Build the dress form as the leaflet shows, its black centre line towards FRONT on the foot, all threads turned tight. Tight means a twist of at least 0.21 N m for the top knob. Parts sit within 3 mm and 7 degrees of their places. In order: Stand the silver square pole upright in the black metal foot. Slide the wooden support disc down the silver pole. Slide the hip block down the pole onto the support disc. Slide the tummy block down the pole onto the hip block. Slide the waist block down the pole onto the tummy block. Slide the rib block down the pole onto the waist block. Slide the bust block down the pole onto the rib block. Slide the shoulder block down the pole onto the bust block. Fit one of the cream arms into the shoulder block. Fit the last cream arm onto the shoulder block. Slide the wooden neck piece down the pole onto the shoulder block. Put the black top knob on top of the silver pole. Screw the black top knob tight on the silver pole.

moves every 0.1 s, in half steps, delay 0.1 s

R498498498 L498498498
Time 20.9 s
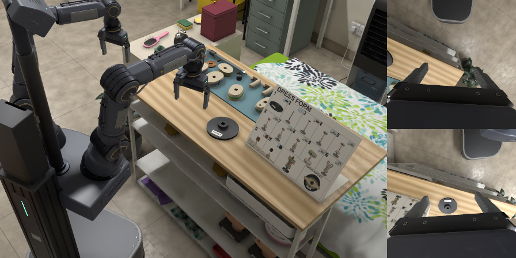C542 R505748564500600500411500546110e450685509 L425749640500600500411500546110e355687605

R498494498 L498494498
R498484498e500484500 L498484498e500484500
R498468500e500468500 L498468498e500468500
R498452500e500456500 L498454498e500456500
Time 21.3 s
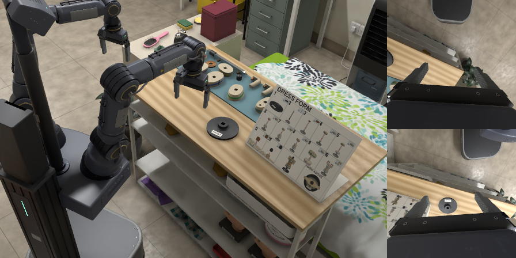C542 R505744564500600500411500546110e450682509 L425745640500600500411500546110e355684605

R498444498e500456500 L498444498e500456500
R498448498e500456500 L498448498e500456500
R496452499e500458500 L496452499e500458500
R496454499e500456500 L498454500e500456500
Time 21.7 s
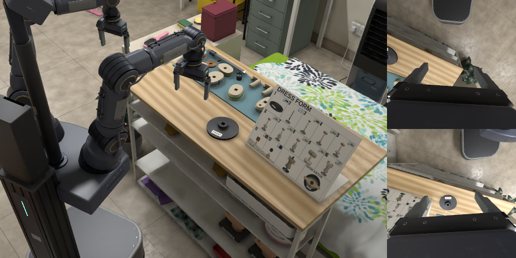C542 R505734564500600500411500546110e450673509 L425736640499600500411500546110e355675605

R498456498e500456500 L498456500e500456500
R498458498e500456500 L498458498e500456500
R498456498e500456500 L498456498e500456500
R498456498e500456500 L498456498e500456500
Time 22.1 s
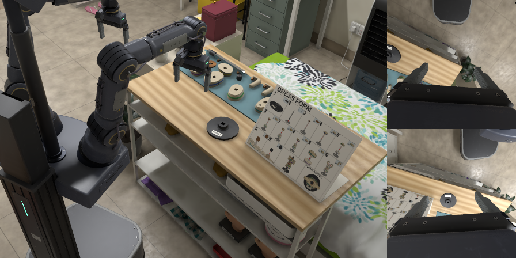C542 R505726564500600500411500546110e450664509 L425727640500600500411500546110e355666605

R498458498e500456500 L498458498e500456500
R498468500e500458502 L498470498e500458502
Re500474502 L496486499e500474502
L496496501
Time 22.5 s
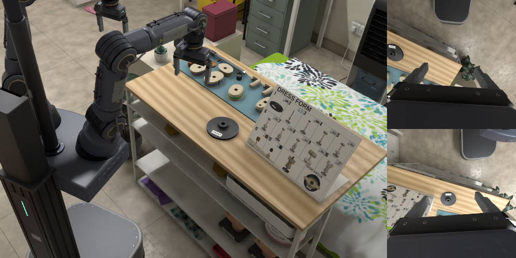C542 R505720565500600500411500546110e450656509 L425721640499600500411500546110e355658605

hold
hold
hold
hold
B501500497
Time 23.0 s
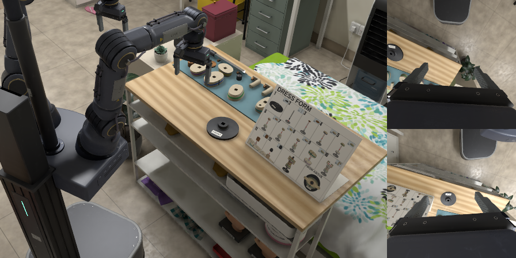C542 R505720564500600500411500546110e450656509 L425721640499600500411500546110e355658605

B502501492
L498498498 B504502485
B505503478
B507503471
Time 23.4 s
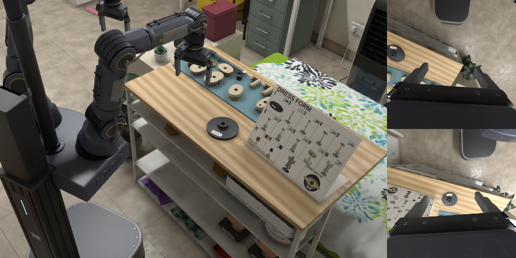C542 R506720561500600500413500549110e449656508 L429721640500600500413500549110e358658607

B509504464
B510505459
B511505453
B513506446
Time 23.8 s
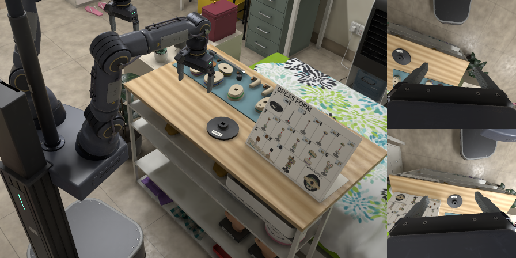C542 R508720551500600500419500559110e445656505 L440721638499600500419500559110e366658614

B515506441
R498498498 B516507436
B517507433
B518508428
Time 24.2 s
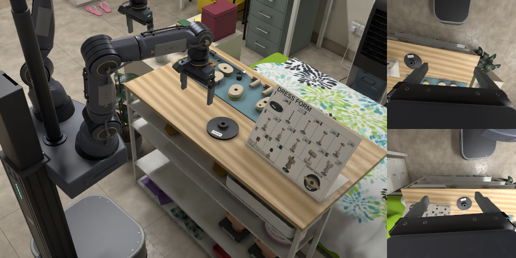C542 R509720535500600500431500572110e439656500 L458721633499600500431500572110e380658622

B519508423
B520508418
B520508417
B521509415
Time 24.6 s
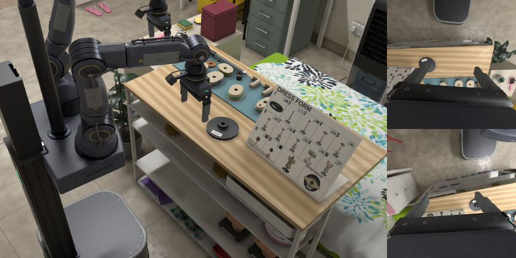C542 R505720511500600500452500588110e430656497 L480721619499600500452500588110e400658628

B522509413
B523509410
B522509411
B522509410
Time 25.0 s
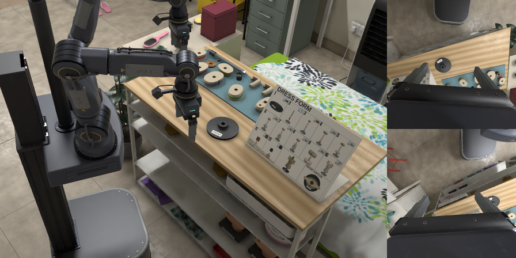C542 R497720493500600500472500596110e419656495 L497721604499600500472500596110e423658630

B523509409
B523509410
B522509411
B522509411
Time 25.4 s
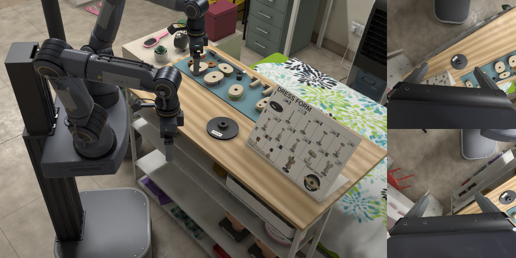C542 R483720474500600500498500600110e408656496 L511721581500600500498500600110e446658625

B521509415
B521509417
B520508421
B519508423
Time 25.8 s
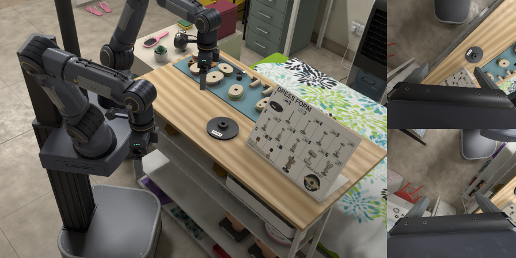C542 R464719460500600500524500597110e399656500 L519721556500600500524500597110e466658616

B518507427
B516507434
B515506439
B514506442
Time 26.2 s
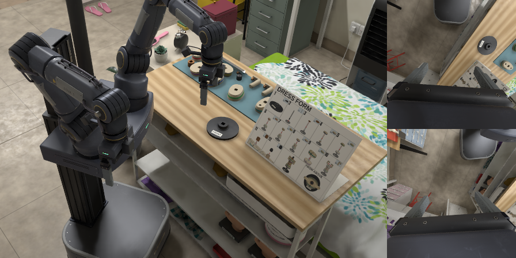C542 R450719453500600500540500592110e391656504 L520721539500600501540500592110e480658606

B513506448
B511505455
R499498504 B510504460
B508504467
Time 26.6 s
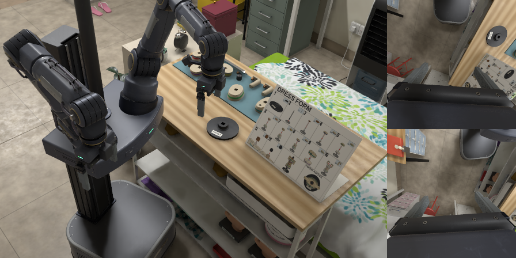C542 R439719449500600500552500586110e387656508 L520721525500600501552500586110e489658597

B506503473
B505502480
B503501487
hold
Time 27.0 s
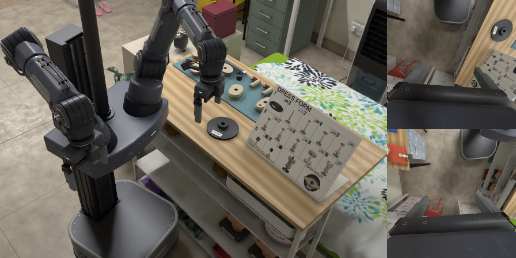C542 R433719448500600500557500582110e385656510 L518721518500600501557500582110e492658592

hold
hold
hold
hold
L503508526503502504460
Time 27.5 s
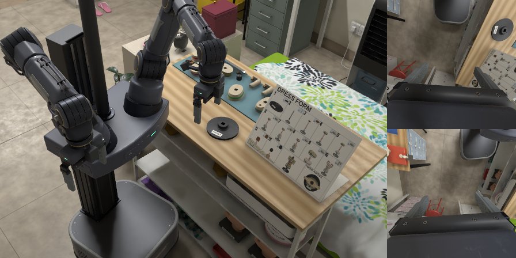C542 R433720448500600500557500582110e385656510 L518721518500600501557500582110e492658592

L505516552507502507460
L509528586510504508460
L513538607510504508460
L516544625510504508460
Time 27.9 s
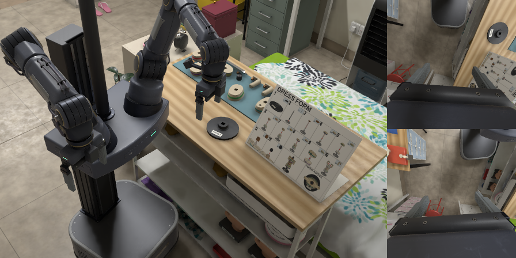C542 R433720448500600500557500582110e385656510 L520725530496600506559498581086e492657601

L518544625510502508460
L519546629509502506467
L516544625507504507500
L516546627507504507500
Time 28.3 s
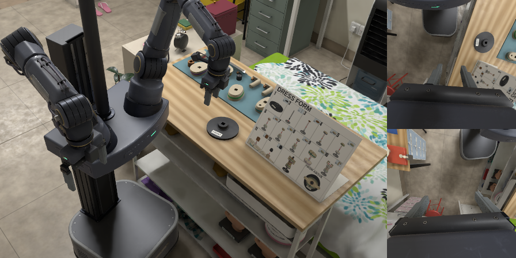C542 R433719448500600500557500582110e385656510 L524735555490599512560496580032e490656616

L516546627509502506500
L518546627509502506500
L519544629509502506500
L518544627507504505500
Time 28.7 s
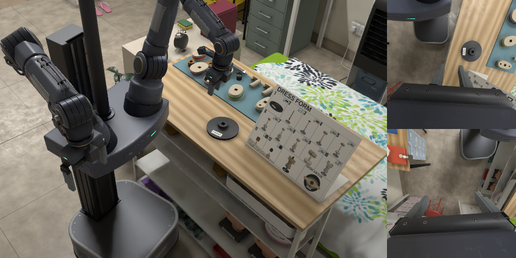C542 R433719448500600500557500582110e385656510 L527744581485597517562496578032e487656625

L516544625507504505500
L516546627509502505500
L518546627509502505500
L518546625509502505500
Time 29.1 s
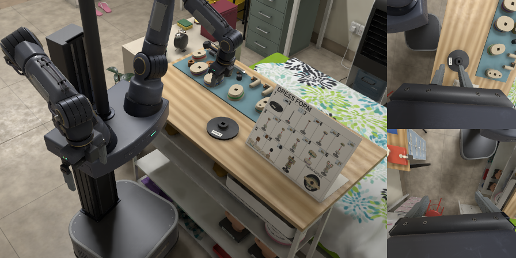C542 R433719448500600500557500582110e385656510 L531754607482596522564494577032e485657629

L518544625509504505500
L518544627509504505500
L520546626509502505500
L520546626509502505500
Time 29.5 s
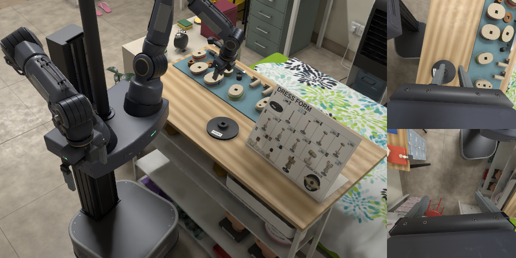C542 R433719448500600500557500582110e385656510 L535764635478593528566493575032e490658627

L520546626509502505500
L521544628507504505500
L521546628507504505500
L520546624509504505500
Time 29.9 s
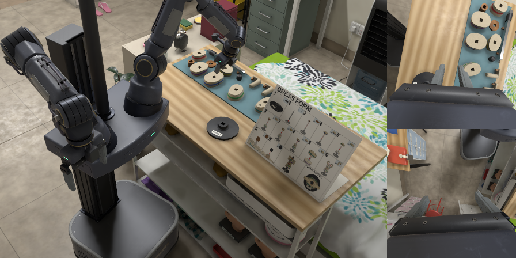C542 R433719448500600500557500582110e385656510 L539773657475591532567492573032e503663625

L520546626511502504500
L522546626509502503500
L523546628509504503500
L520546626509504505500
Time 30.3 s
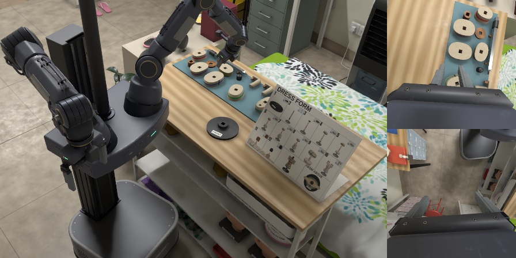C542 R433719448500600500557500582110e385656510 L543783687472588539569490572032e518675630

L520546624509504505500
L522546626509504505500
L522546626509504505500
L522546622511504504500
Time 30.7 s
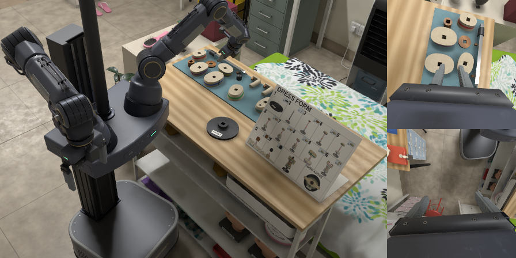C542 R433719449500600500557500582110e385656510 L547792712469584545571490569032e528691641

L522546624511504504500
L521544618511504504500
L519540610511504504500
L517532584511504504500
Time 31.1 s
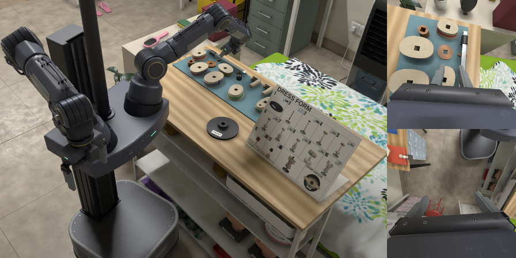C542 R433719449500600500557500582110e385656510 L550800734467580550573488567032e532712653

L513522561511504502500
L509510531508502501500
hold
hold
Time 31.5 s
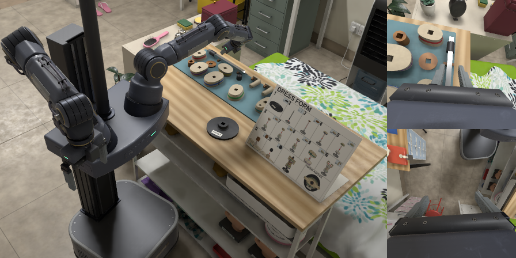C542 R433719449500600500557500582110e385656510 L552805745466576555575486565032e532721657

L500498498
hold
hold
L498496498
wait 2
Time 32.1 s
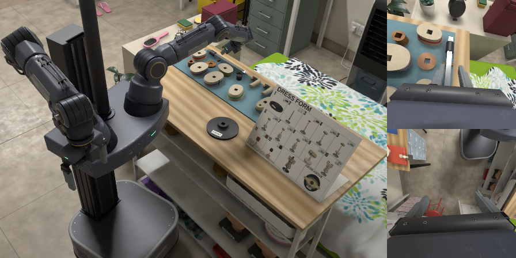C542 R433719449500600500557500582110e385656510 L552804745466576556575486565032e532721657

hold
L496516503
L493536505
L491558506498500500500
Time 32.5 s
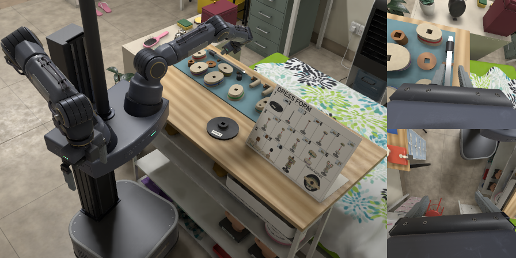C542 R433719449500600500557500582110e385656510 L552808745466576556575486565032e532724658

L493564505
L496554501
L498532500
L498514498
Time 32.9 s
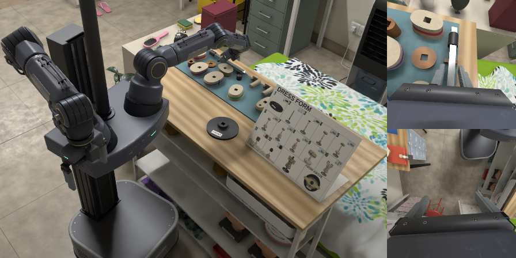C542 R433719449500600500557500582110e385656510 L551819746466576555575487565032e532733660

hold
hold
hold
L500496500500500500468
hold
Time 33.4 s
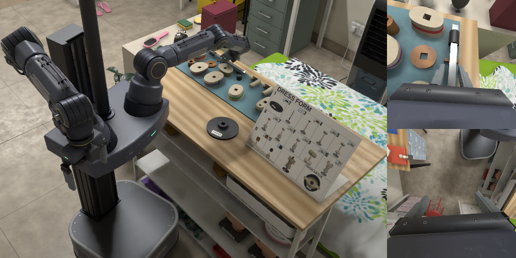C542 R433719449500600500557500582110e385656510 L551819746466576555575487565032e532733660

L498498500
hold
hold
hold
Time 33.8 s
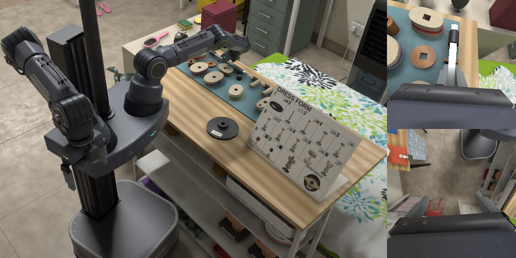C542 R433719449500600500557500582110e385656510 L551819746466576555575487565016e532733660

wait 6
L498498498
L498488498
L498476498
L500456502
L498442500
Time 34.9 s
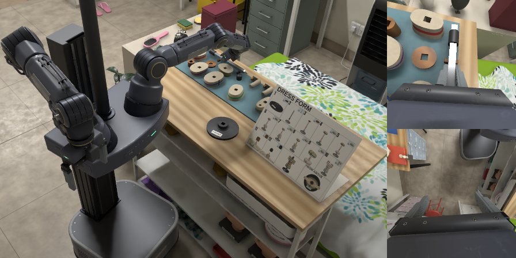C542 R433719449500600500557500582110e385656510 L551815746466576555575487565016e532730660

L498426498
L499412496500502498500
L502398479488514490500
L502388455476526482500
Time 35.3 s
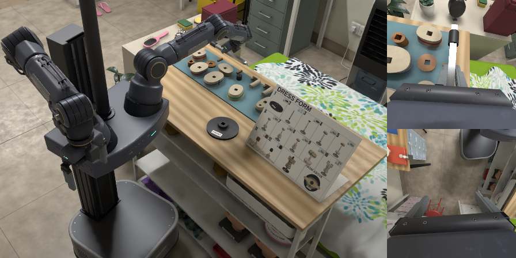C542 R433719449500600500557500582110e385656510 L552796743473580553578487561016e530714657

L501394423470534479500
L502412398466536480500
L502428382464538482500
L500438374463536484500
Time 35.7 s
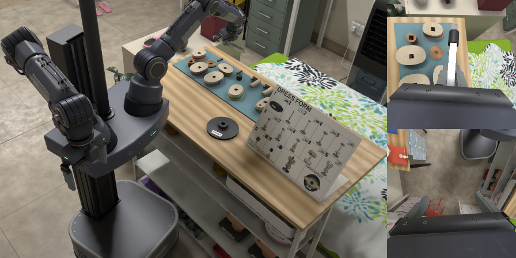C542 R433719449500600500557500582110e385656510 L552781726494592539589487545016e514683652

L497448369461536487500
L496452365461536489500
L494458363462534492500
L494462361462534494500
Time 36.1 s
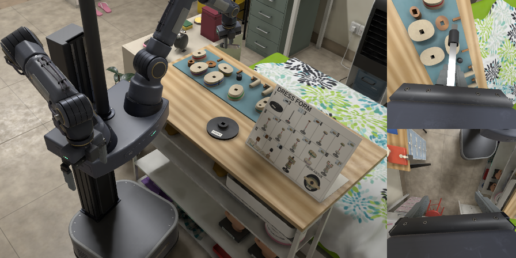C542 R433719449500600500557500582110e385656510 L552770695509599510597489522016e499669647

L495464357461536497500
L491468359459534499500
L491472359460534501500
L489476358458536503500
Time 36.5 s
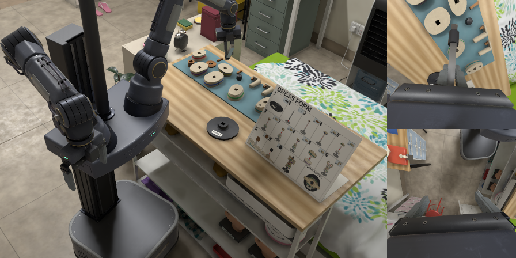C542 R433719449500600500557500582110e385656510 L550764667509598481600491500016e492663642

L487480358459536507500
L486484352459538509500
L487490354460538513500
L485498356458540516500
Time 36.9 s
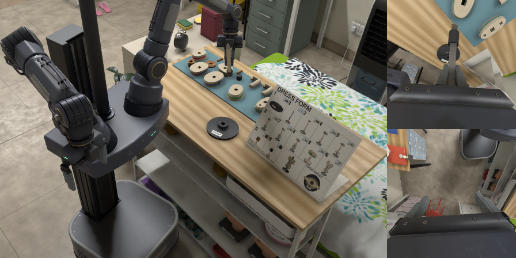C542 R433719448500600500557500582110e385656510 L548762641496591458598494479016e492662640

L484512361457540520500
L481528367456542524500
L484556395460540525500
L486580429465536522500
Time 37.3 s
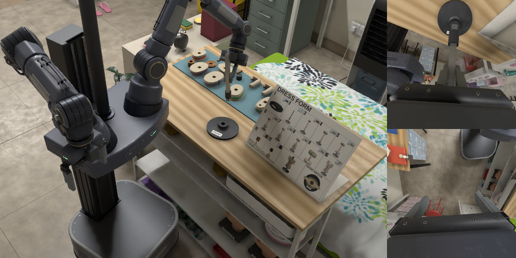C542 R433719448500600500557500582110e385656510 L544768615468573439588499453016e505672645

L489580463478522514500
L496562487
L498540498500502500500
L496528501
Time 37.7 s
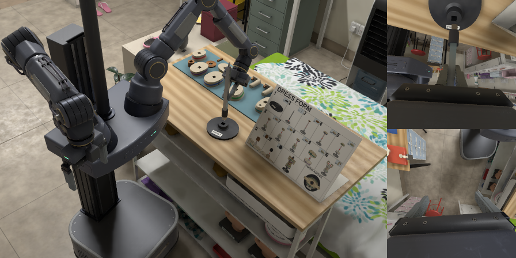C542 R433719449500600500557500582110e385656510 L543782610457564436583499444016e517684649

L498516500
hold
hold
hold
hold
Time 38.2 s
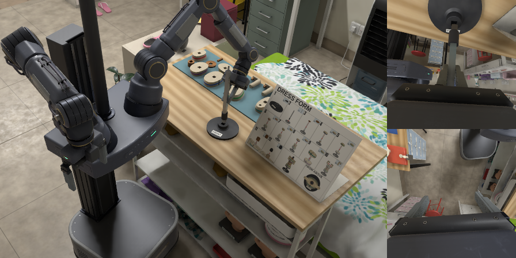C542 R433719448500600500557500582110e385656510 L543784610457564436583500444016e518685650

hold
L496496503
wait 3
L498498500
L498502498
L496506499
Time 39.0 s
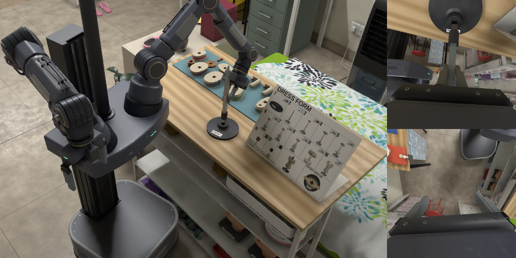C542 R433719448500600500557500582110e385656510 L543784610457564436583500444016e518685650

L496508499498502502500
L496508501
L498508500
L498508500
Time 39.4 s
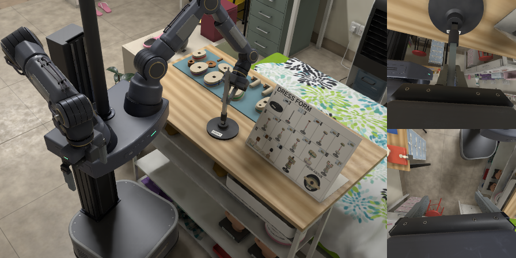C542 R433719448500600500557500582110e385656510 L543786610456563436582500443016e520687650

L498506500
L498506500
L498508500
L498510500
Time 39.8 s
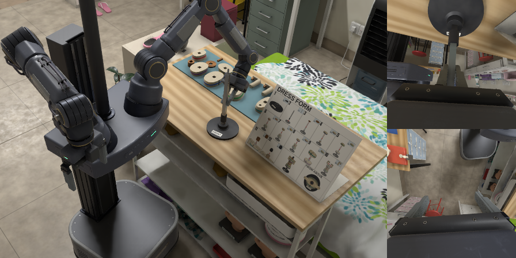C542 R433719448500600500557500582110e385656510 L543788610456564437582500443016e520689651

L498510500
L498508500
L498508500
L498508500
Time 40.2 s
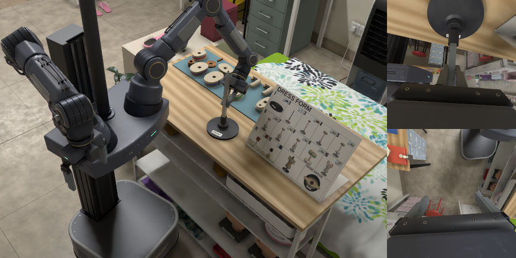C542 R433719448500600500557500582110e385656510 L543790610456564437582500443016e522690651

L498510500
L498508500
L498504500
hold
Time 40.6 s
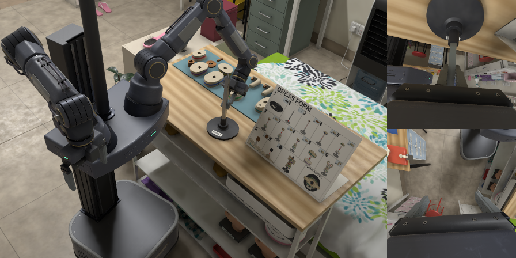C542 R433719448500600500557500582110e385656510 L543792610456563436582500443016e522692651

hold
L498498500
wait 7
L498498500500500500513
hold
hold
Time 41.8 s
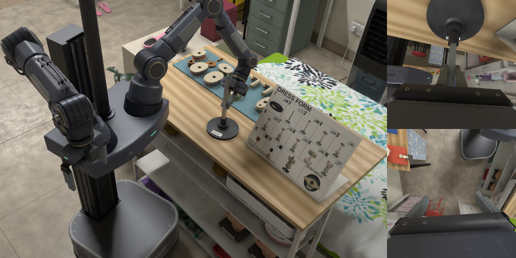C542 R433719448500600500557500582110e385656510 L543792610456563436582500443018e522692651

hold
hold
L501496504
L504490511
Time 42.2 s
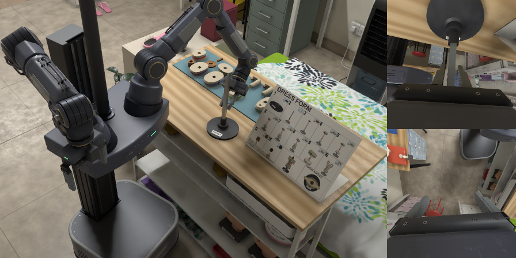C542 R433719448500600500557500582110e385656510 L543792611456563436582500443029e522692651

L512480522
L520466535
L532454555502486500500
L540446576502462500540
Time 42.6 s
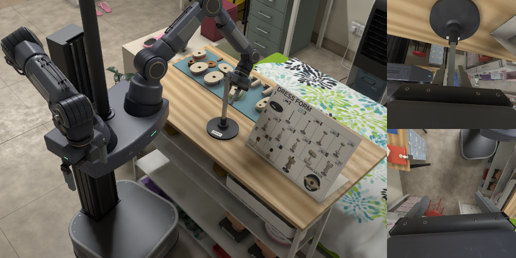C542 R433719448500600500557500582110e385656510 L547786617458564436584501446029e520690652

L537452595502442498540
L525468605502432498540
L513488609502428500540
L504500615502426500540
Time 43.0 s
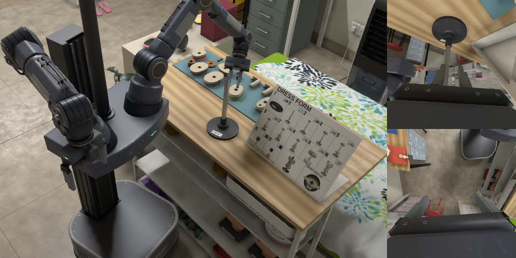C542 R433719449500600500557500582110e385656510 L554779638491565425599500488038e510685658

L498512614504426499536
L492518617504426499500
L488522618502426502500
L484526619502426502500
